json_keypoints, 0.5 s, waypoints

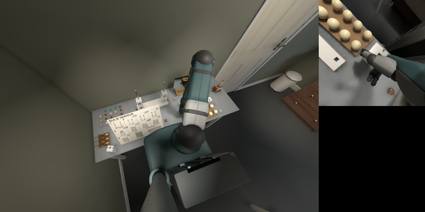R 368 -177 96, 60 4 -80, -80 -5 -60, 0, tips 86 72 77, 20 42 113, 5 40 110. Base. Head -18 62. Camera 1 153 1028, 45 -14 -88, -31 -95 0
{"arm": {"points": [296.4, -182.0, 191.7, 376.2, -176.6, 101.7, 360.2, -177.6, 89.7], "thumb": [86.2, 71.8, 77.3], "index": [20.2, 41.8, 112.9], "middle": [5.1, 39.6, 109.7]}, "base": [0.0, 0.0, 0.000], "head": [-0.312, 1.082]}

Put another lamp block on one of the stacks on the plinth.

{"arm": {"points": [306.7, -181.5, 207.0, 383.7, -161.5, 116.6, 367.7, -165.4, 104.4], "thumb": [65.0, 86.5, 78.1], "index": [20.0, 40.1, 112.3], "middle": [5.0, 39.5, 109.7]}}
